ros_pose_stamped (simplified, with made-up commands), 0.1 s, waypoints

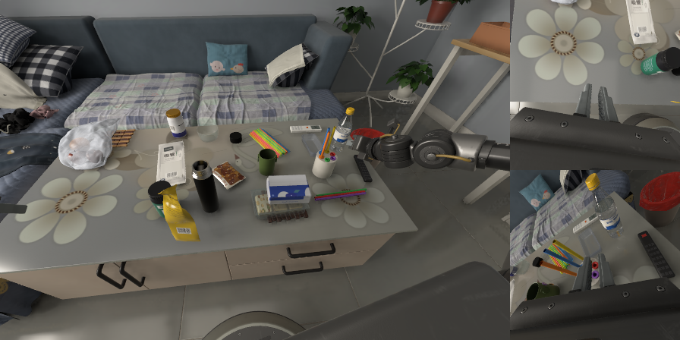R 582 -541 634, 83 -15 -53, -35 -89 -30, 13. L 560 447 686, 47 -18 -87, -35 -94 0, 14. Base. Camera 127 -24 1098, 67 -21 -71, -30 -95 0
right_pose: {position: {x: 0.5824, y: -0.5414, z: 0.6344}, orientation: {x: -0.844, y: 0.233, z: -0.480, w: 0.046}}
right_gripper: {position: 0.0130}
left_pose: {position: {x: 0.5597, y: 0.4471, z: 0.6855}, orientation: {x: 0.950, y: -0.171, z: 0.255, w: 0.047}}
left_gripper: {position: 0.0136}
base: {forward: 0.0000, left: 0.0000, turn_left: 0.000}

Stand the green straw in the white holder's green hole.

right_pose: {position: {x: 0.5725, y: -0.5528, z: 0.6181}, orientation: {x: -0.850, y: 0.307, z: -0.425, w: 0.050}}
left_pose: {position: {x: 0.5599, y: 0.4472, z: 0.6853}, orientation: {x: 0.951, y: -0.171, z: 0.255, w: 0.047}}
base: {forward: -0.0001, left: 0.0000, turn_left: -0.001}
